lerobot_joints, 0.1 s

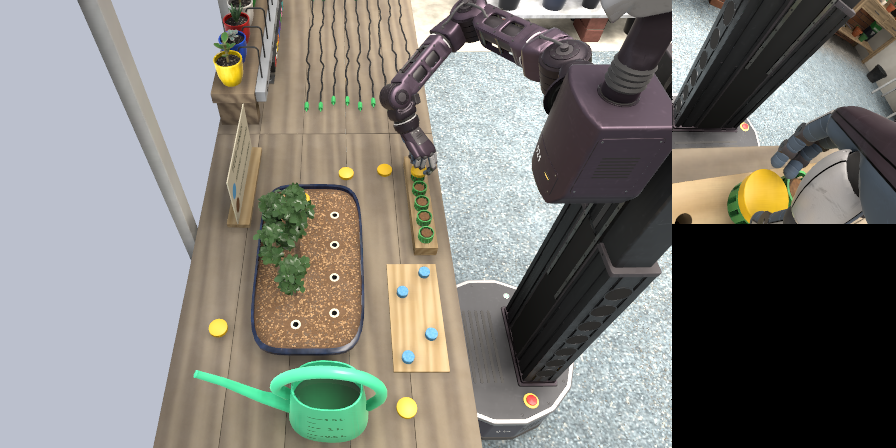R joints 69 68 -99 109 112 -71 -105, 309 -234 84, 0 0 -100, -70 71 0, 35, tips 13 15 105, 20 63 106, 5 63 106, -8 34 55, -18 33 49. Torso joints 721. Base. Camera 533 683 1060, 0 -60 -80, -100 1 -1
{"j1.pos": 69.0, "j2.pos": 68.3, "j3.pos": -99.2, "j4.pos": 108.7, "j5.pos": 111.8, "j6.pos": -70.6, "j7.pos": -105.2, "grip.pos": 43, "thumb_x.pos": 12.8, "thumb_y.pos": 15.2, "thumb_z.pos": 104.8, "index_x.pos": 19.9, "index_y.pos": 62.7, "index_z.pos": 105.5, "middle_x.pos": 5.2, "middle_y.pos": 62.9, "middle_z.pos": 105.5, "ring_x.pos": -8.1, "ring_y.pos": 34.0, "ring_z.pos": 55.1, "little_x.pos": -18.0, "little_y.pos": 32.9, "little_z.pos": 49.4, "t1.pos": 720.6, "forward.pos": 0.0, "left.pos": 0.0, "turn_left.pos": 0.0}

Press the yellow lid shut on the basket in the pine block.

{"j1.pos": 69.5, "j2.pos": 68.7, "j3.pos": -98.8, "j4.pos": 109.4, "j5.pos": 112.1, "j6.pos": -71.2, "j7.pos": -104.7, "grip.pos": 23, "thumb_x.pos": 12.8, "thumb_y.pos": 24.1, "thumb_z.pos": 103.8, "index_x.pos": 19.8, "index_y.pos": 55.0, "index_z.pos": 105.4, "middle_x.pos": 5.2, "middle_y.pos": 54.9, "middle_z.pos": 105.1, "ring_x.pos": -8.1, "ring_y.pos": 34.0, "ring_z.pos": 54.9, "little_x.pos": -17.9, "little_y.pos": 33.0, "little_z.pos": 50.3, "t1.pos": 720.6, "forward.pos": 0.0, "left.pos": 0.1, "turn_left.pos": 0.0}
